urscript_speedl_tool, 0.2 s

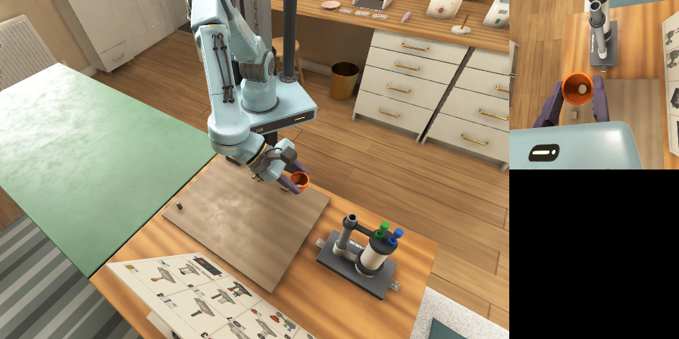R 53 493 347, 71 62 -34, -44 0 -90, 43. Camera 701, -6 77 63, 100 8 0

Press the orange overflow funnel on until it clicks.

speedl(in_tool([0.199, 0.067, 0.122, -0.55, 0.00, 0.47]), a=5)
rq_move(138)
